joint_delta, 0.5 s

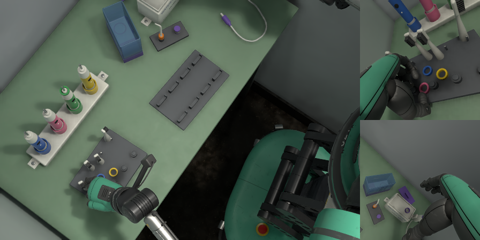R joints 66 27 -21 96 34 -109 22, 575 -223 354, 0 0 -100, 100 0 0, 96, tips 15 -12 123, 21 106 124, 4 106 125, -13 107 122, -28 104 102. L joints 27 43 -29 96 28 -62 35, 558 278 25, 3 -3 -100, -99 -10 -2, 17, tips 17 -24 106, 17 -70 108, 6 -43 74, -10 -41 66, -21 -39 59. Torso joints 285. Base. Camera 344 348 1309, 9 -24 -97, -91 -42 2

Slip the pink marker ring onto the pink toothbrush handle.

R500500500499500500500500 L493490493477487525499500t500500500i500500500m500500499r500500500l500500500 B500500500
